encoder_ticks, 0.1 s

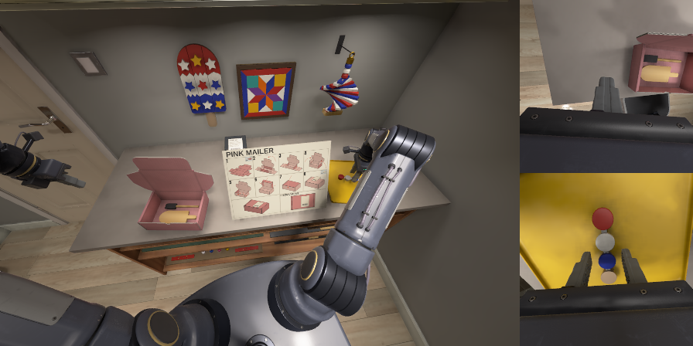R joints 42 42 -11 64 -6 59 -107, 413 -626 44, 0 0 -100, 86 -51 0, 43. L joints 28 30 9 59 -7 77 -40, 550 434 241, 20 -21 -96, -31 -94 14, 0. Torso joints 491. Base. Head -18 50. Camera 46 -24 700, 61 -20 -77, -31 -95 0
2525,2524,1918,2777,1978,2723,836,43,2367,2392,2147,2721,1966,2926,1597,0,491,0,0,2048,1842,2617

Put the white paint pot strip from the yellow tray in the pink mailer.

2532,2546,1919,2777,1980,2700,839,39,2367,2392,2147,2721,1966,2926,1597,0,491,0,0,2048,1843,2617
